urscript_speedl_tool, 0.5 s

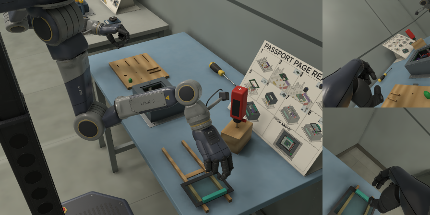R 118 721 680, 1 100 1, 52 0 -86, 28, tips 15 25 125, 23 68 125, 6 68 125, -10 40 66, -22 39 60. L -199 694 1448, 63 74 -22, -70 67 24, 7, tips 18 -31 106, 18 -63 108, 6 -43 74, -10 -41 66, -21 -39 60. Base. Camera 845, -3 59 81, 100 6 0

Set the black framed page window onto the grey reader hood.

speedl(in_tool([-0.016, 0.014, 0.096, 0.00, 0.00, 0.15]), a=5) # right
rq_move(180) # right
set_thumb([0.000, 0.000, 0.000]) # right
set_index([0.000, 0.000, 0.000]) # right
set_middle([0.000, 0.000, 0.000]) # right
set_ring([0.000, 0.000, 0.000]) # right
set_little([0.000, 0.000, 0.000]) # right
speedl(in_tool([0.000, 0.000, 0.000, 0.00, 0.00, 0.00]), a=5) # left
rq_move(237) # left
set_thumb([0.000, 0.000, 0.000]) # left
set_index([0.000, 0.000, 0.000]) # left
set_middle([0.000, 0.000, 0.000]) # left
set_ring([0.000, 0.000, 0.000]) # left
set_little([0.000, 0.000, 0.000]) # left
set_base([0.000, 0.000, 0.000])
